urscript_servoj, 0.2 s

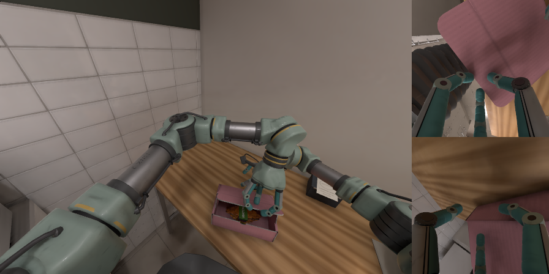R joints 77 18 -83 64 -92 76 -17, 596 18 908, -6 61 -79, -86 -44 -28, 76, tips 0 -46 147, 40 23 147, -40 23 147. L joints 95 7 -87 91 -112 124 43, 402 -18 1021, -30 9 -95, 95 3 -30, 30, tips 0 23 147, 19 -12 147, -20 -12 147. Torso joints 370. Base. Camera 111 34 1427, 79 32 -53, 38 -93 0
servoj([1.3442, 0.3190, -1.4463, 1.1133, -1.6055, 1.3262, -0.2921]) # right
rq_move(119) # right
set_thumb([0.000, -0.046, 0.147]) # right
set_index([0.040, 0.023, 0.147]) # right
set_middle([-0.040, 0.023, 0.147]) # right
servoj([1.6640, 0.1295, -1.5232, 1.5813, -1.9463, 2.1719, 0.7456]) # left
rq_move(201) # left
set_thumb([0.000, 0.023, 0.147]) # left
set_index([0.019, -0.012, 0.147]) # left
set_middle([-0.020, -0.012, 0.147]) # left
set_torso([0.370])
set_base([0.000, 0.000, 0.0000])

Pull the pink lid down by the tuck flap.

servoj([1.3316, 0.3380, -1.4471, 1.1675, -1.6177, 1.2995, -0.2480]) # right
set_thumb([0.000, -0.045, 0.147]) # right
set_index([0.039, 0.023, 0.147]) # right
servoj([1.6625, 0.1307, -1.5232, 1.5816, -1.9470, 2.1702, 0.7446]) # left
rq_move(202) # left
set_thumb([0.000, 0.024, 0.147]) # left
set_index([0.019, -0.010, 0.146]) # left
set_middle([-0.020, -0.011, 0.147]) # left
set_base([0.000, 0.000, 0.0005])
